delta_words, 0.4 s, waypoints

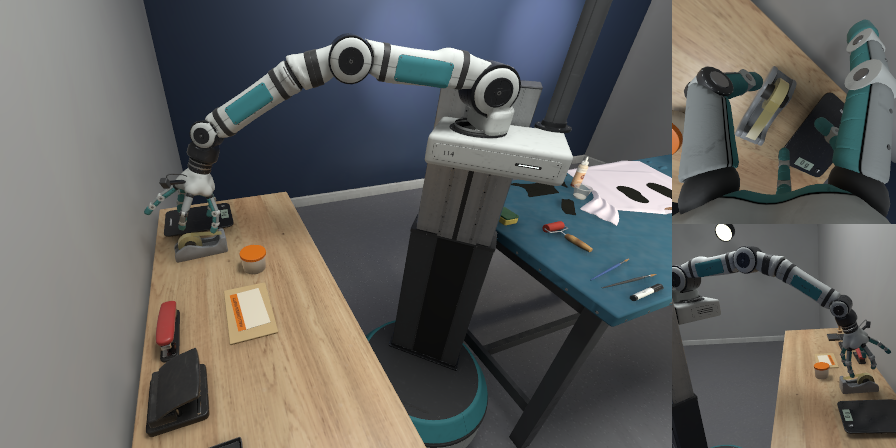R -413 517 836, -34 93 -15, -11 11 99, 107, tips 0 -51 147, 95 -31 142, 30 42 147, -48 66 147, -78 -25 146. Camera 1595, 1 53 84, 100 -3 0

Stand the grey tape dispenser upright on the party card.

R right 1 down 85 near 3 tipaway 0 close 1t500500500i500500500m500500500r500499500l500500500
